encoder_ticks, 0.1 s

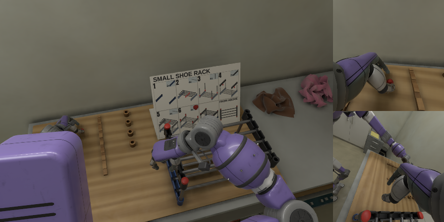R joints 124 90 -70 126 124 -77 -30, 351 -254 272, 0 0 -100, 34 94 0, 18, tips 15 23 125, 15 70 126, 7 43 74, -10 40 66. L joints 95 18 -70 59 39 -46 82, 742 43 54, 20 -49 -85, -92 -38 0, 21, tips 15 -21 124, 15 -72 125, 7 -43 74, -10 -40 66. Torso joints 389. Base. Camera 18 -150 982, 60 -19 -77, -26 -97 3
3457,3067,1252,3479,3454,1168,1707,18,15,23,125,15,70,126,7,43,74,-10,40,66,3132,2252,1251,2716,2492,1525,2976,21,15,-21,124,15,-72,125,7,-43,74,-10,-40,66,389,0,0,2048

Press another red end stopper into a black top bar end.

3457,3067,1252,3479,3454,1168,1707,18,15,24,125,16,71,126,7,43,74,-10,41,66,3114,2242,1251,2691,2478,1552,2976,21,15,-21,124,15,-71,125,7,-43,74,-10,-41,65,389,0,0,2048
